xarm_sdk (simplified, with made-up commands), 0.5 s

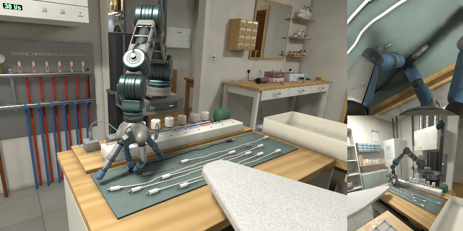R 525 -269 806, 0 0 -100, -99 -16 0, 8, tips 0 -14 156, 117 0 144, 0 14 157, -112 0 148. Base. Camera 1155 -541 1180, -80 53 -28, 54 84 4
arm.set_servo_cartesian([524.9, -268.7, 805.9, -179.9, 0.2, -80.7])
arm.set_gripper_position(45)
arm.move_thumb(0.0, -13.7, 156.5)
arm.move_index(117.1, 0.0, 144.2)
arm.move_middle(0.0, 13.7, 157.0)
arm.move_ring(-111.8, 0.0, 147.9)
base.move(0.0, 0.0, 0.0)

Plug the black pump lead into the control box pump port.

arm.set_servo_cartesian([529.4, -286.7, 878.3, -179.9, 0.2, -80.7])
arm.set_gripper_position(0)
arm.move_thumb(0.0, -12.0, 155.7)
arm.move_index(117.8, 0.0, 144.1)
arm.move_middle(0.0, 11.4, 155.8)
arm.move_ring(-110.8, 0.0, 147.9)
